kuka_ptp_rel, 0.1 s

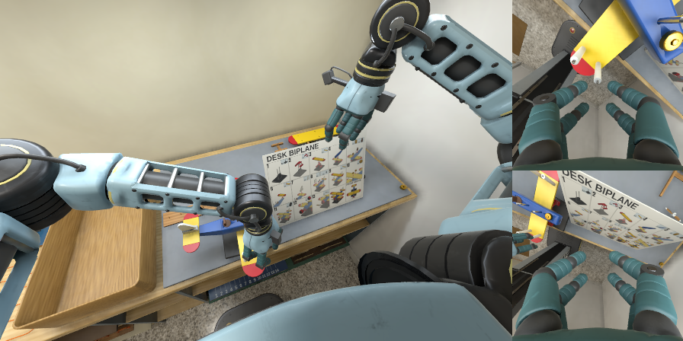R joints 105 81 -78 118 -74 112 -71, 369 -343 418, 0 1 -100, 37 -93 -1, 30, tips 19 -23 131, 19 23 131, -19 23 131, -19 -23 131. L joints 97 -1 -107 109 -82 64 54, 247 -102 206, -15 -9 -98, 61 -79 -2, 26, tips 19 21 131, 19 -22 131, -19 -21 131, -19 20 131. Torso joints 856. Base. Head -21 50. Camera 124 -31 701, 59 -22 -77, -35 -94 0

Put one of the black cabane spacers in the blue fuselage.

R: PTP_REL {A1 3.04, A2 -3.69, A3 -3.25, A4 -1.26, A5 1.06, A6 -1.63, A7 8.37}
R: GRIP(31.2)
L: PTP_REL {A1 2.39, A2 4.27, A3 2.09, A4 3.48, A5 2.13, A6 1.97, A7 -0.11}
L: GRIP(26.4)
